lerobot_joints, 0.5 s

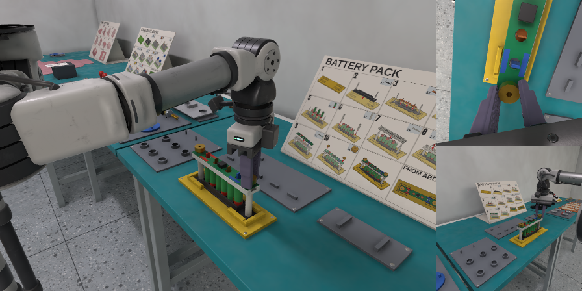R joints 102 94 -84 108 -85 94 -108, 563 -349 97, 0 0 -100, 90 43 0, 25. Torso joints 586. Base. Camera 230 -702 409, 53 72 -45, 80 -59 -1
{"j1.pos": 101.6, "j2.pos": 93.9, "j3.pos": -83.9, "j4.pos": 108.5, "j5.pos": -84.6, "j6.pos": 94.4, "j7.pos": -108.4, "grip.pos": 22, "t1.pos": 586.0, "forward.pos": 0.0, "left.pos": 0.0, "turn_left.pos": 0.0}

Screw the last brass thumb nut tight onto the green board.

{"j1.pos": 101.5, "j2.pos": 95.9, "j3.pos": -85.7, "j4.pos": 108.2, "j5.pos": -83.3, "j6.pos": 92.5, "j7.pos": -49.0, "grip.pos": 13, "t1.pos": 587.7, "forward.pos": -0.1, "left.pos": 0.2, "turn_left.pos": 0.0}
